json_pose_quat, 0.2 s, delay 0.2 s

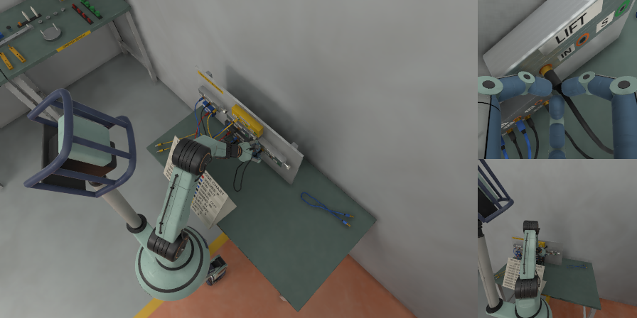R 569 84 963, 68 -26 -69, -72 -40 -56, 12, tips 0 -15 132, 12 7 132, -12 6 132. Base. Camera 66 -338 2278, 28 32 -90, 72 -69 -2
{"arm": {"position": [0.569, 0.084, 0.963], "rotation": [0.102, -0.744, 0.539, -0.381], "gripper": 0.012, "thumb": [0.000, -0.015, 0.132], "index": [0.012, 0.007, 0.132], "middle": [-0.012, 0.006, 0.132]}, "base": [0.000, 0.000, 0.000]}

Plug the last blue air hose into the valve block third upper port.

{"arm": {"position": [0.568, 0.084, 0.965], "gripper": 0.023, "thumb": [0.000, -0.019, 0.133], "index": [0.018, 0.011, 0.132], "middle": [-0.017, 0.010, 0.133]}}
